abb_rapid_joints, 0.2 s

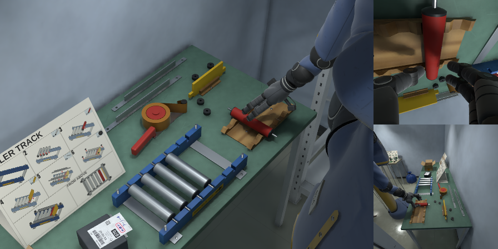R joints 15 106 -95 107 24 -2 31, 314 -821 83, 56 -2 -83, 46 83 30, 43, tips 0 -34 176, 15 32 178, -15 32 178. Torso joints 888. Base. Camera 281 603 1460, 14 -68 -72, -98 -20 1
MoveAbsJ [15.3,105.6,-95.0,107.0,23.5,-2.0,31.4], vmax, fine, tool0;
g_MoveTo 43.4;
Set_thumb [0.0,-33.9,176.4];
Set_index [15.2,32.3,178.4];
Set_middle [-15.2,31.7,177.9];
Set_torso [887.9];
Set_base [0.0,0.0,0.0];

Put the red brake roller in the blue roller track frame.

MoveAbsJ [15.1,103.4,-95.4,105.1,24.2,-2.3,31.4], vmax, fine, tool0;
g_MoveTo 43.2;
Set_thumb [0.0,-33.9,176.3];
Set_index [15.2,31.6,178.3];
Set_middle [-15.2,31.9,177.9];
Set_base [0.0,0.2,0.0];
